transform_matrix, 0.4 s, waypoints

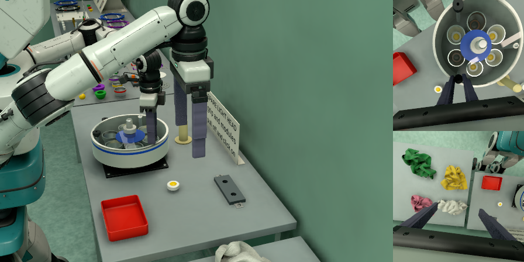R 462 -423 403, 0 0 -100, 0 100 0, 128. L 473 93 121, 0 -1 -100, 34 94 -1, 24. Camera 246 -1251 866, 24 85 -47, 96 -27 0
right matrix: -1.000 0.001 0.001 0.462 0.001 1.000 0.001 -0.423 -0.001 0.001 -1.000 0.403; gripper: 0.128
left matrix: -0.942 0.336 -0.004 0.473 0.336 0.942 -0.006 0.093 0.002 -0.007 -1.000 0.121; gripper: 0.024

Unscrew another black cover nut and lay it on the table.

right matrix: -1.000 0.001 0.001 0.462 0.001 1.000 0.001 -0.423 -0.001 0.001 -1.000 0.404
left matrix: -0.858 -0.514 -0.005 0.473 -0.514 0.858 0.000 0.093 0.004 0.003 -1.000 0.121; gripper: 0.014
